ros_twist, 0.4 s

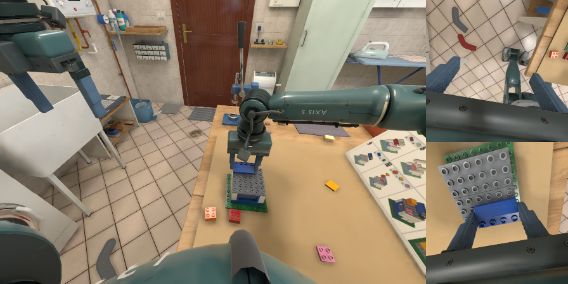R 440 -30 107, 1 -1 -100, -5 100 -1, 62. L 333 328 336, 0 0 -100, 0 -100 0, 110. Base. Camera 112 14 486, 74 12 -66, 16 -99 0

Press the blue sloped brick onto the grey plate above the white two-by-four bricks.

right_twist: {linear: {x: -0.001, y: 0.001, z: -0.030}, angular: {x: 0.00, y: 0.00, z: 0.00}}
right_gripper: {position: 0.053}
left_twist: {linear: {x: 0.000, y: 0.000, z: 0.000}, angular: {x: 0.00, y: 0.00, z: 0.00}}
left_gripper: {position: 0.110}
cmd_vel: {linear: {x: 0.000, y: 0.000}, angular: {z: 0.000}}
